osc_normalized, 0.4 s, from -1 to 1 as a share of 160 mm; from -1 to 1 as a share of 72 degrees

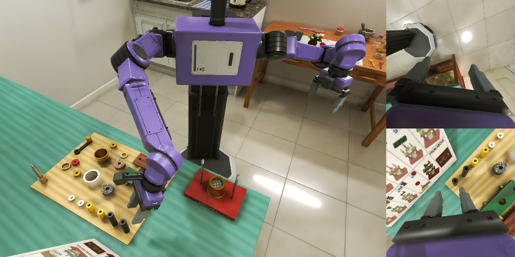R 685 -255 933, 22 -45 -87, -90 -44 0, 42. L 290 409 1051, 0 0 -100, 87 50 0, 94. Base. Camera 978 -98 1553, -72 1 -69, 0 100 2

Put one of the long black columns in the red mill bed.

[0.015, -0.157, -0.079, 0.001, -0.005, -0.039, 0.11, 0.000, 0.000, 0.000, 0.000, 0.000, 0.000, -1.00, 0.000, 0.000, 0.000]
